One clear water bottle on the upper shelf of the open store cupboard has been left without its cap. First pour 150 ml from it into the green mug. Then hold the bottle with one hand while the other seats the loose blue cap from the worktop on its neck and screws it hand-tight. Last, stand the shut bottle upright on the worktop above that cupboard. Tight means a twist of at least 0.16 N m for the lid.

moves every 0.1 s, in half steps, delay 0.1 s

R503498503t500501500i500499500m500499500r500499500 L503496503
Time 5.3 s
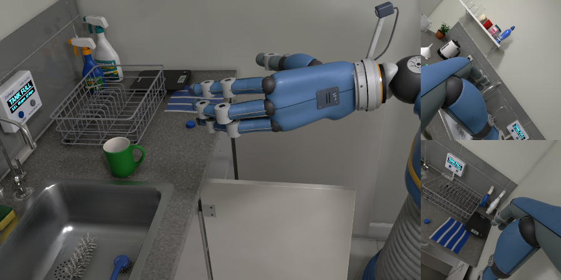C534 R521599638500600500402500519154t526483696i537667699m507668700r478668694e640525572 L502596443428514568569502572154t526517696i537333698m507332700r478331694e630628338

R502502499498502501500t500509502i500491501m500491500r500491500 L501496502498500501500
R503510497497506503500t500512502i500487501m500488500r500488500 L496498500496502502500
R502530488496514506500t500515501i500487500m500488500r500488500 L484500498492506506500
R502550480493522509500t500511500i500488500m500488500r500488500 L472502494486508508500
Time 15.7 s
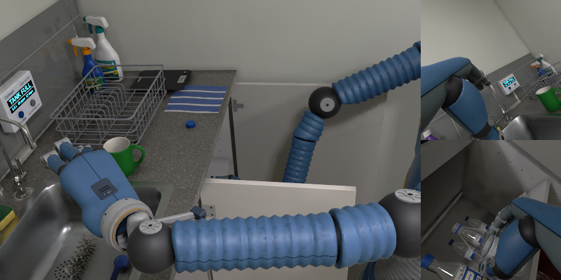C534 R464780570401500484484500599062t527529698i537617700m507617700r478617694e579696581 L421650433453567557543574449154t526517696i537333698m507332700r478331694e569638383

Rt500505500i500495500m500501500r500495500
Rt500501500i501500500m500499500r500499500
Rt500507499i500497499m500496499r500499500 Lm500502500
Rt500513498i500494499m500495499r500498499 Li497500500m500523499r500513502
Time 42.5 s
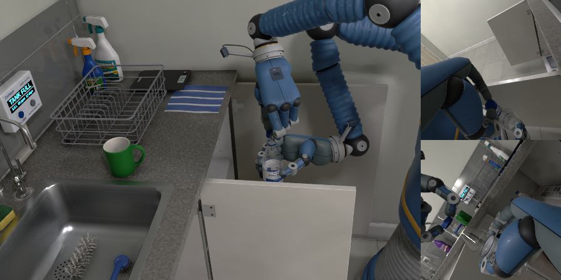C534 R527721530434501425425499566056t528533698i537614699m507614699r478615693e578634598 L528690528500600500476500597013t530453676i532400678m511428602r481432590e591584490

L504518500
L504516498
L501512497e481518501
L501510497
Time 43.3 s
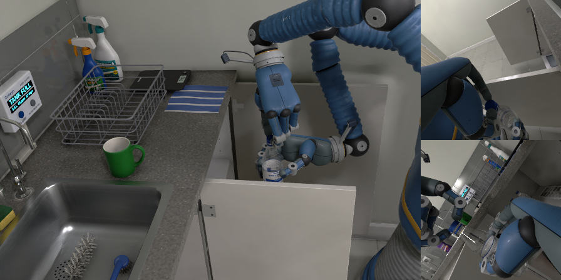C534 R527721530434501425425499566056t527532698i537614699m507614699r478615693e578634598 L528694529500600500476500597013t530453676i532401678m511428602r481432590e590586491

Rt501517497r500499500
L502498499500508500500t502491497i501508496m500500501r500500501
L503498497500520500500t502486496i502513494
L503498497500538500500i502514494
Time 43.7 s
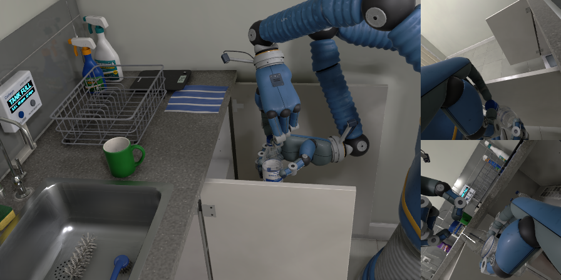C534 R527722530434501425425499566056t527532698i537614699m507614699r478615693e578634598 L528695529500600500480500598012t531452675i532401678m511428602r481432591e590585490

L503496497500554500500t502485495m500500499e516476480
L503498497500568500500r500499499
L501498497500578500500e522464458
L500498496500584500500
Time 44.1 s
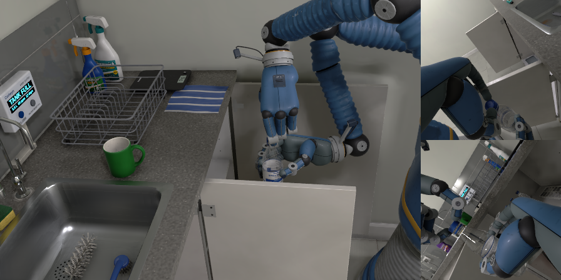C534 R527722530434501425425499566056t527533698i537614699m507614699r478615693e578634598 L528695528500600500515500599011t531451675i532401678m511428602r481431590e595579486

L500498496501586502500e520462438
L500498496501586502500
L500498496501586502500e508468421
L501498497500586500500
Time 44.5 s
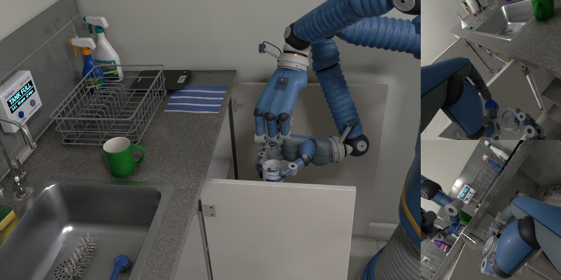C534 R527722530434501425425499566056t527533698i537614699m507614699r478615693e578634598 L527695528500600500561500579011t531451675i532401678m511428602r481431590e600571474

L501498497500584500500e496480406
L499498498500584500500
L499498498501584502500e484496390
L499498498501586502500
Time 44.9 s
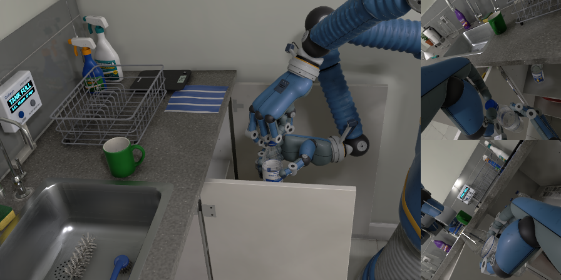C534 R527721530434501425425499566056t527533698i537614699m507614699r478615693e578634598 L527695528500600499591500540011t531451675i532401678m511428602r481431590e600567458

L499498498503586501500
R502496499 L499498498502586499500e463526370
L499498498502586499500
L497500499502584499500
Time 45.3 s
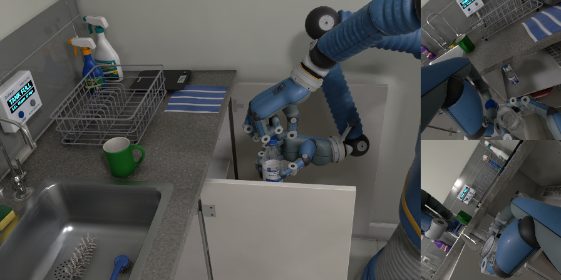C534 R527721530434501425425499566056t527533698i537614699m507614699r478615694e578634598 L527695528500600499599500485011t531451675i532401678m511428602r481431590e597570437

L497500499503584501500e446566371
L498500501503582501500
L498500501504578498500e432596379
L498498501504574498500e428608389
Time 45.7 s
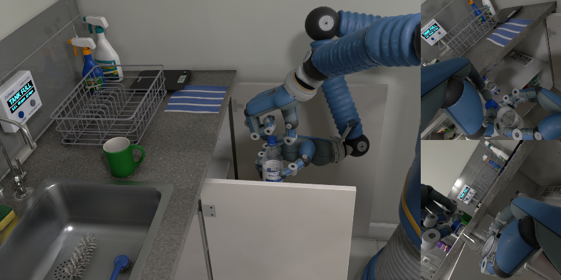C534 R527722530434501425425499566056t527533698i537614699m507614700r478615694e578634598 L526695528499600498584500445011t531451675i532401678m511428602r481431590e589580417

L498498501504570498500t501486496i503515494
L498500501504570498500
L498500501502568499500e432622435
L499500503501568497500
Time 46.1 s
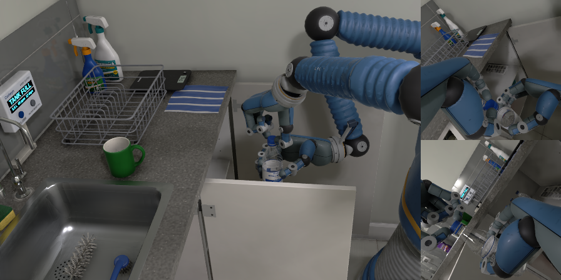C534 R527722530434501425425499566056t527533698i537614699m507615700r478615694e578634598 L526695528499600499550500414011t531451676i532401678m511428602r481431590e579596403

L501500502501568497500
L501500502503572497500
L501500502503576497500
L502502504503580497500e431610522
